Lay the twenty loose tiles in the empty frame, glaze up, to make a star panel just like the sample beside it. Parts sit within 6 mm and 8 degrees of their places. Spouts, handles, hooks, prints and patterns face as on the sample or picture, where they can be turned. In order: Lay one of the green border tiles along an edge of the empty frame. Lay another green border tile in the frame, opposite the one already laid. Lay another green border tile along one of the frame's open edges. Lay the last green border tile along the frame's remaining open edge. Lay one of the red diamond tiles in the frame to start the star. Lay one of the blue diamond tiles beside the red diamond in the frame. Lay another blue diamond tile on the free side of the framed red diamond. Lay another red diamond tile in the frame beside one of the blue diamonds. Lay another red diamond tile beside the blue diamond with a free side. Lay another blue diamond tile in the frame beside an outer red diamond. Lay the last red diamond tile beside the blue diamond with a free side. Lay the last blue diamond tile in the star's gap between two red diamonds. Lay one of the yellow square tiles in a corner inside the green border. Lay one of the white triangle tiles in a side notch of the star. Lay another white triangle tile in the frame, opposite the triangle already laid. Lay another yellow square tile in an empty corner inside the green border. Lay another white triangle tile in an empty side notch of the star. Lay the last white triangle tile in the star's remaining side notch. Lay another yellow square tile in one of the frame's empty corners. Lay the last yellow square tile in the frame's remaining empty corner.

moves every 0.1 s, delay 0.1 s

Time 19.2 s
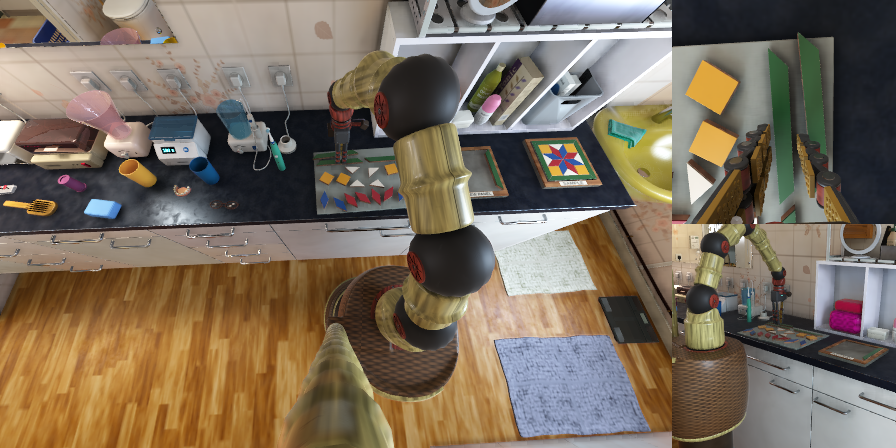C569 R504691397500600500492500600029e529558315

hold
hold
hold
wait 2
R503498499
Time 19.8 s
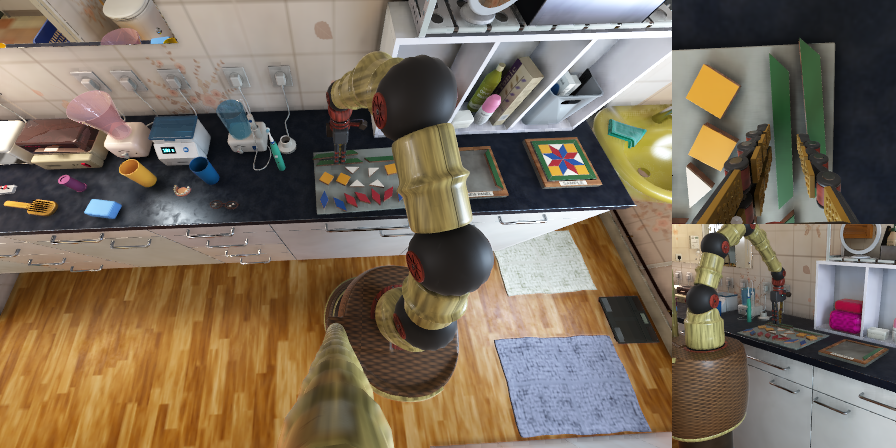C569 R503692397499600500491500600029e529559316

hold
hold
hold
R500501499
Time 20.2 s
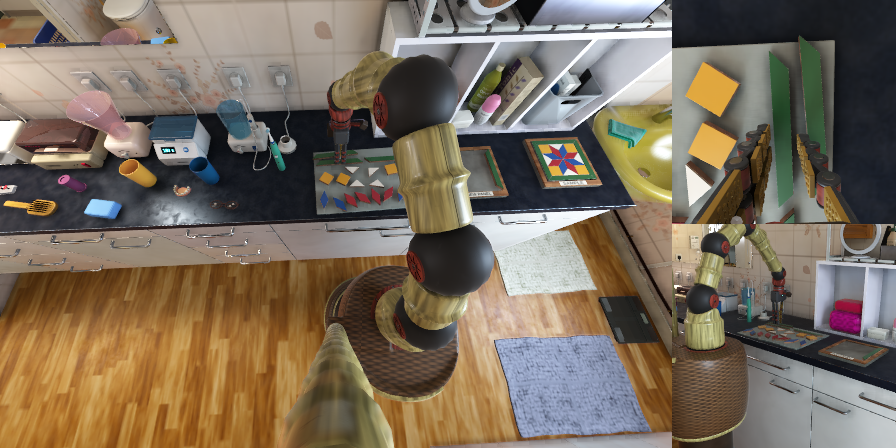C569 R503691397499600500491500600029e529559316

R500504498
R501507498
R501507498
R501506498
